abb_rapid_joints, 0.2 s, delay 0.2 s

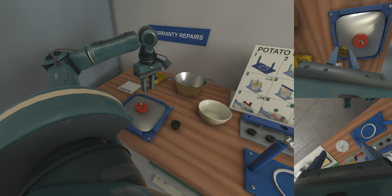R joints 119 49 -86 92 -68 115 -131, 432 -258 1054, 0 0 -100, 0 100 0, 110. L joints 80 90 -65 114 96 -104 118, 344 439 898, 1 1 -100, -100 -6 -2, 29. Torso joints 248. Base. Head 55 38. Camera 79 71 1189, 46 65 -61, 82 -58 0
T_ROB_R: MoveAbsJ [119.1,48.7,-85.8,92.1,-68.3,114.6,-131.0], vmax, fine, tool0;
T_ROB_R: g_MoveTo 110.0;
T_ROB_L: MoveAbsJ [80.5,90.1,-64.5,113.8,95.8,-103.9,117.7], vmax, fine, tool0;
T_ROB_L: g_MoveTo 29.5;
Set_torso [247.7];
Set_base [0.0,0.0,0.0];
Set_head [54.8,37.6];

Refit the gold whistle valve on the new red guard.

T_ROB_L: MoveAbsJ [78.8,98.8,-65.1,128.2,99.7,-99.3,123.9], vmax, fine, tool0;
T_ROB_L: g_MoveTo 0.0;
Set_base [0.0,-0.1,0.0];
Set_head [54.7,37.6];
